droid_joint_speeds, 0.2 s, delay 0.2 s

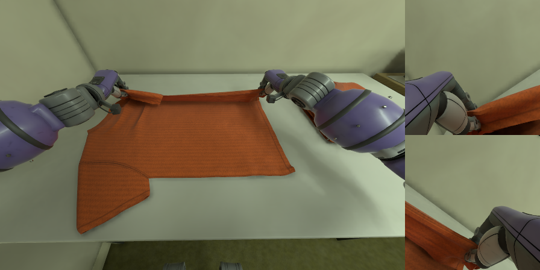R joints 87 52 -51 101 -156 46 -132, 694 -240 869, 52 4 -85, 85 8 52, 0, tips 15 41 124, 22 50 125, 5 49 126, -12 47 122. L joints 88 67 -59 113 6 -45 75, 654 286 895, 65 1 -76, -76 -1 -65, 0, tips 13 -37 125, 21 -49 125, 3 -48 126, -13 -47 121. Torso joints 284. Base. Head 0 49. Camera 201 0 1163, 66 0 -75, 0 -100 0

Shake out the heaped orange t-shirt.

[-0.11, 0.08, 0.01, 0.08, 0.00, -0.07, 0.06, 1.00, 0.000, 0.000, 0.000, 0.000, 0.000, 0.000, 0.000, 0.000, 0.000, 0.000, 0.000, 0.000, -0.28, 0.08, 0.03, 0.12, -0.34, -0.02, 0.27, 1.00, 0.000, 0.000, 0.000, 0.000, 0.000, 0.000, 0.000, 0.000, 0.000, 0.000, 0.000, 0.000, 0.000, 0.000, 0.000, 0.00, 0.00, 0.00]
